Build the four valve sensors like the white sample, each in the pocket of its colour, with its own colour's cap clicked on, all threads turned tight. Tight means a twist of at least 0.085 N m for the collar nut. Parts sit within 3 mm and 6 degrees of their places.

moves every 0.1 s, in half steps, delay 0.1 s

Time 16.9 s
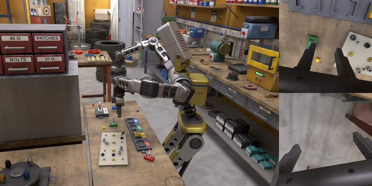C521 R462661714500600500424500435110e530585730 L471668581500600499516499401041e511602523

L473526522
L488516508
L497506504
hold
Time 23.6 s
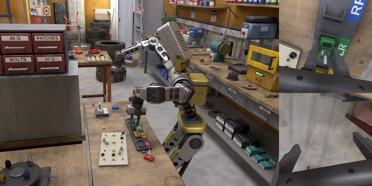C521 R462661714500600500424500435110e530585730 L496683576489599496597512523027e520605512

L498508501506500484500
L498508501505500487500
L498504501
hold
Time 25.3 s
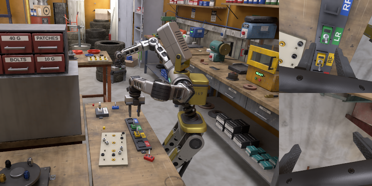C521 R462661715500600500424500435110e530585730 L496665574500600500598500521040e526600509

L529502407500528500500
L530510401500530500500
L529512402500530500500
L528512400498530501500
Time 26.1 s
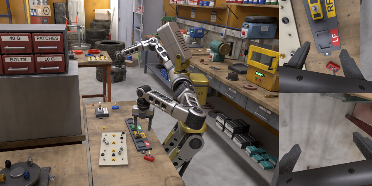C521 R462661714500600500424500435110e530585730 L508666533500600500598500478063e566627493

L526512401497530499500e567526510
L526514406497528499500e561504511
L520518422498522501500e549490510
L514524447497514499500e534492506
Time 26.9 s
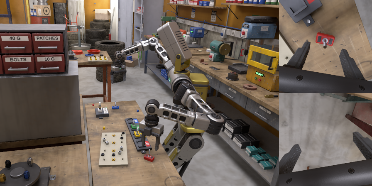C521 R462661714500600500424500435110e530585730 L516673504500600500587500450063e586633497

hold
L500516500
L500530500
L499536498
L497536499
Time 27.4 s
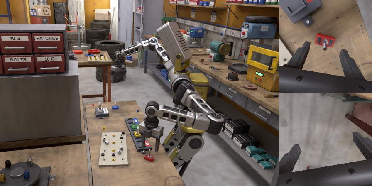C521 R462661714500600500424500435110e530585730 L516676504500600499587500450063e587633497

L499534498
L500534500e501506502
L500534500
L500530500
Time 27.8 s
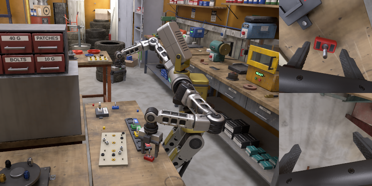C521 R462661714500600500424500435110e530585730 L516683504500600499587499450063e588633497

L500518500
hold
hold
L500500500500500500460
L500500500500500500460
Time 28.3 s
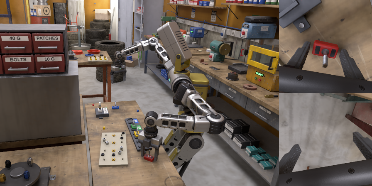C521 R462661714500600500424500435110e530585730 L516688504500600499587500450063e588633497

L500500500500500500460
L500500500500500500490
L500500500500500500490
L500500500500500500490
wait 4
L496482511500510500500
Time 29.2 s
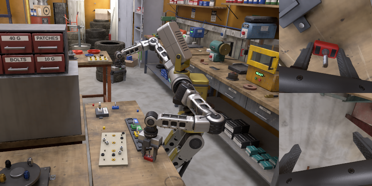C521 R462661714500600500424500435110e530585730 L516688504500600499587500450049e588633497

L493464523500520500500
L488464535500528500500
L486472540500532500500
L485480543500534500500
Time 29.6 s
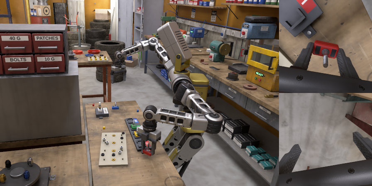C521 R462661714500600500424500435110e530585730 L514682510500600499577500437049e586632496

L484484545502536499500
L484484545502536499500
L485484543500536500500
L485486543500536500500
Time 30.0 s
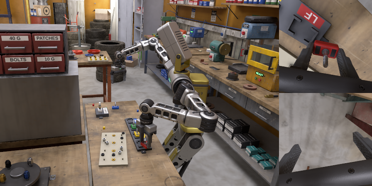C521 R462661714500600500424500435110e530585730 L511678520500600500557500418049e579629495

L485488543500536500500
L485492543500534500500
L488496539501530502500
L490504529503524501500
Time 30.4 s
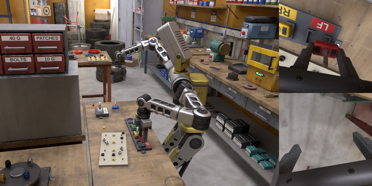C521 R462661714500600500424500435110e530585730 L507676529500600499533499406049e571627494

L493510519502516499500
L497508508
L499504503
hold
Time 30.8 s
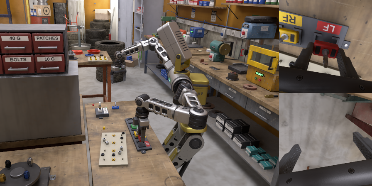C521 R462661714500600500424500435110e530585730 L506677533500600500524500403049e567625493

hold
L499506498506500495500
L499512498513500490500
L498514501512500488500
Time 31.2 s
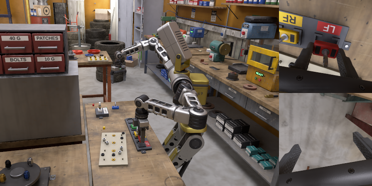C521 R462661714500600500424500435110e530585730 L506678532503600504524503403049e566625493

L498514501511500490500
L500514500
L502514499
L502508499
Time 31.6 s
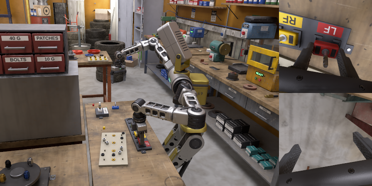C521 R462661714500600500424500435110e530585730 L506681532508599510524508403049e565625493

L501504497497500499500
L499502498490500498500
L498502501485500496500
L498502501
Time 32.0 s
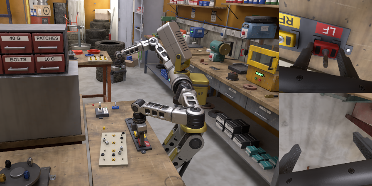C521 R462661714500600500424500435110e530585730 L506683532509599505524502403049e564625493

L497502499
L500504500499500507500
L501508502496500515500
L501508502496500515500
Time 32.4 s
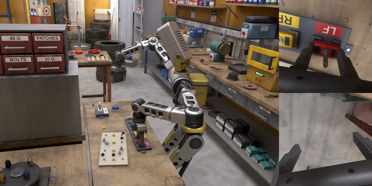C521 R462661714500600500424500435110e530585730 L506684532507600501524500403049e562624493

L503506501498500510500
L502504499498500505500
hold
hold
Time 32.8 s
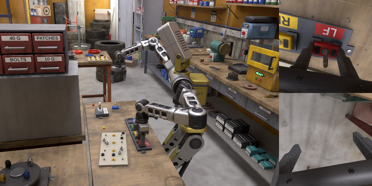C521 R462661714500600500424500435110e530585730 L506685532500600500524500403049e566625493

L500500500500500500513
hold
hold
hold
L500494500
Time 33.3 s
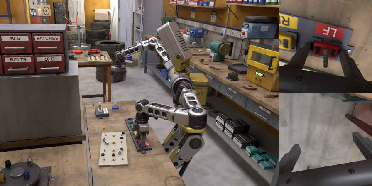C521 R462661714500600500424500435110e530585730 L506685532500600500524500403062e566625493

L500470500
L500440500
L500422500
L497418504
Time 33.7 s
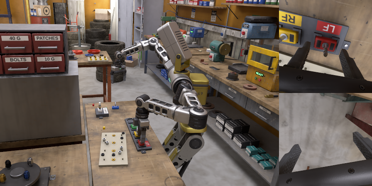C521 R462661714500600500424500435110e530585730 L506676532500600500524500403062e567625493

L491434522500494500500
L484456545500484500500
L474480570500474500500
Re500500500 L466496592502468499500e405456519
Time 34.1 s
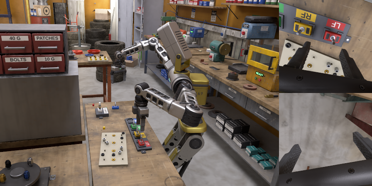C521 R462661714500600500424500435110e530585730 L503663539499600499532500405062e560622494

L461504600502466499500
L461506600500464500500
L464508601500464500500
L461508600500464500500
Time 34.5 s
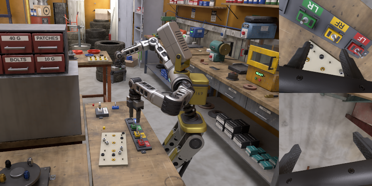C521 R462661714500600500424500435110e530585730 L496663559500600499553499415062e537613500

L461508600502464499500e408468568
L462508602503464501500e416470575
L462506602501464502500
L461506600501466502500
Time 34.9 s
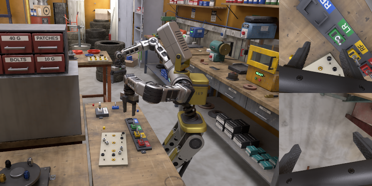C521 R462661714500600500424500435110e530585730 L488665581500600499574499433062e516606515

L461506600501466502500
L461506600501464502500
L461508600503464501500e455492597
L461508600502464499500
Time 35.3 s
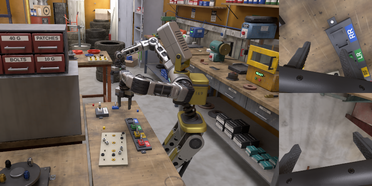C521 R462661714500600500424500435110e530585730 L479666603500600499589499455062e502603536

L461506599500464500500
L461506600501466502500
L461506600501466502500
L461508599501464502500
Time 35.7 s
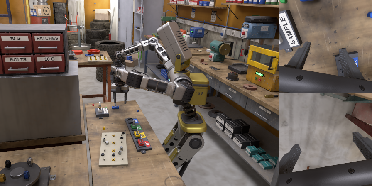C521 R462661714500600500424500435110e530585730 L470668628501600499599499483062e495604559

L462510596501466502500
L464512588501470502500
L473518564501476502500
L482524537501486502500
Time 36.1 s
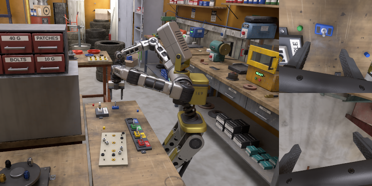C521 R462661715500600500424500435110e530585730 L463670649501600499600499508062e494608583

L489516514501494502500
hold
L497500499
hold
L498502501
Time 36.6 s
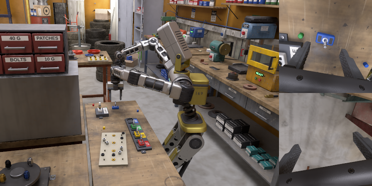C521 R462661714500600500424500435110e530585730 L461673652500600500599500512062e496611589

L498514501
L500528500
L499534498500498500500
L499536498
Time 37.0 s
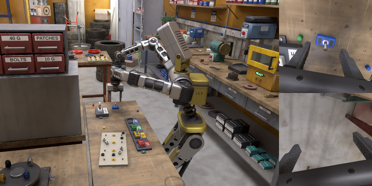C521 R462661714500600500424500435110e530585730 L461676652500600500599500512062e495613589

L500536500
L501534502
L498532501
L500530500
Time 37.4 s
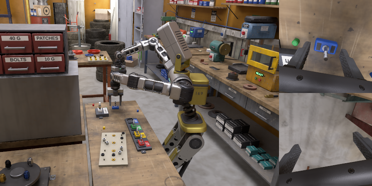C521 R462661714500600500424500435110e530585730 L461685652500600500599500513062e495617590

L500518500
hold
L500500500
L502500499500500500460
L500500500500500500460
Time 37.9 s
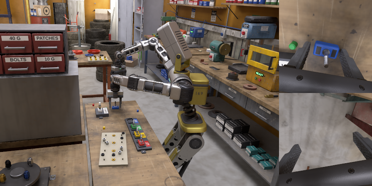C521 R462661714500600500424500435110e530585730 L461688652500600500599500513062e495620590

L500500500500500500460
L500500500500500500490
L500500500500500500490
L500500500500500500490
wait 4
L507496486500512500500
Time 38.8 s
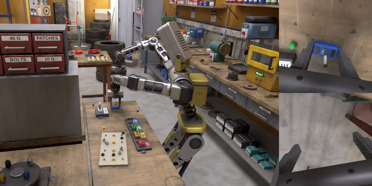C521 R462661714500600500424500435110e530585730 L461688652500600500599500513049e495620590

L515492471500524500500
L520488459500530500500
L524486453500534500500
L528486451499538498500
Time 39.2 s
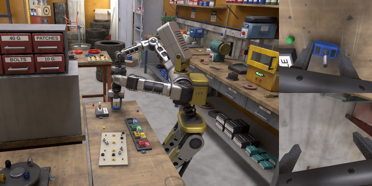C521 R462661714500600500424500435110e530585730 L463687648500600500600500501049e493617582

L528486451499538498500e497476444
L525488450500538500500
L525488450500538500500
L526488452499538498500
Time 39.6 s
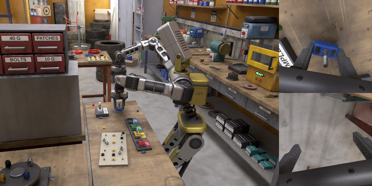C521 R462661714500600500424500435110e530585730 L469684637500600500596500473049e492612569

L526486452499536498500
L526486452499536498500
L525488450500538500500
L525488450500538500500
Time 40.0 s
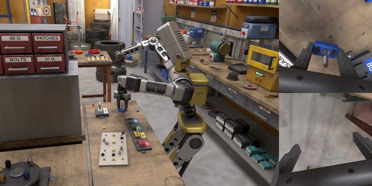C521 R462661714500600500424500435110e530585730 L475681626500600500584500446049e494610557

L526486452500538500500
L526486452500538500500
L526488452499536498500
L526488452499536498500
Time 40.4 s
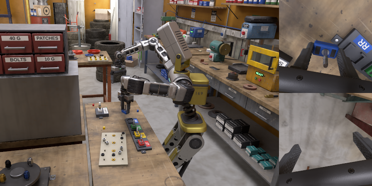C521 R462661714500600500424500435110e530585730 L481678614499600500562501421049e497608545

L526488452500538500500
L526492452498536501500e524492453
L523496456498534501500e523494460
L518504467499526498500e518502467
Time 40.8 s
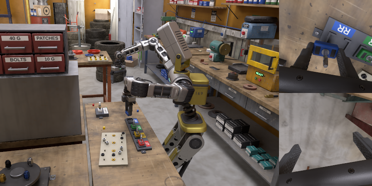C521 R462661714500600500424500435110e530585730 L487676603499600500537500407049e502607534

L512512479499516498500e510506480
L506512490500508500500
L501504497
hold
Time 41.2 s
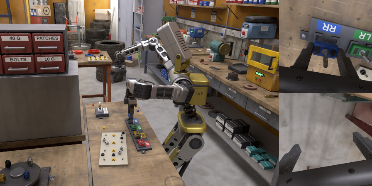C521 R462661714500600500424500435110e530585730 L490677598499600500524500403049e504608529

hold
L500506500505498493500
L500514500512498488500
L499516498514498487500
